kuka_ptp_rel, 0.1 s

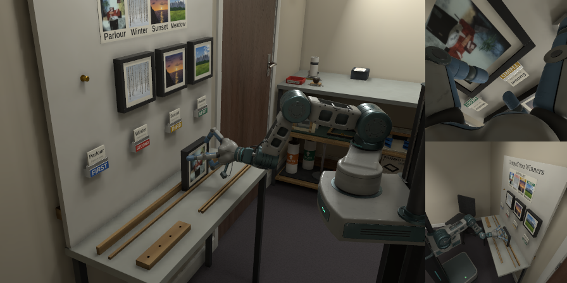R joints 112 -113 71 95 61 -61 58, 592 -319 173, 91 -41 -2, 2 -1 100, 40, tips 0 -29 128, 124 0 138, 0 30 128, -124 0 138. Torso joints 589. Camera 447 1151 809, 6 -92 -38, -100 -7 1

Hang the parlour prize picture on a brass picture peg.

PTP_REL {A1 -2.57, A2 3.11, A3 -0.05, A4 -0.42, A5 -1.40, A6 -0.19, A7 -1.43}
GRIP(33.6)
SET_thumb({thumb_x 0.0, thumb_y 4.6, thumb_z 0.1})
SET_middle({middle_x 0.0, middle_y -5.2, middle_z -0.4})
